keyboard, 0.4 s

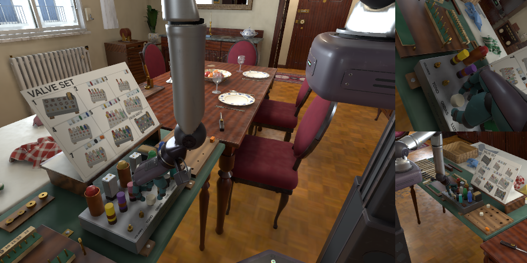R -122 469 456, 0 99 14, -99 2 -12, 18, tips 15 23 124, 15 70 125, 6 43 74, -10 40 66, -21 39 59. Base. Camera 558, 1 49 87, 100 -2 0

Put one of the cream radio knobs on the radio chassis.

> d1 r1 k3 x1
